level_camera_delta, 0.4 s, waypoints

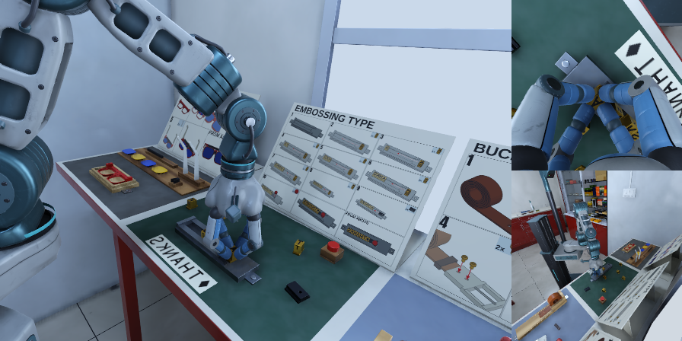R -19 362 481, 0 100 0, -71 -1 70, 12, tips 0 -17 154, 17 0 155, 0 14 154, -17 0 155. Base. Camera 401, 3 38 93, 100 -7 0

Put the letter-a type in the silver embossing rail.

R481499518500500500488t500501500i498500500m500499500r502500500 B500500500
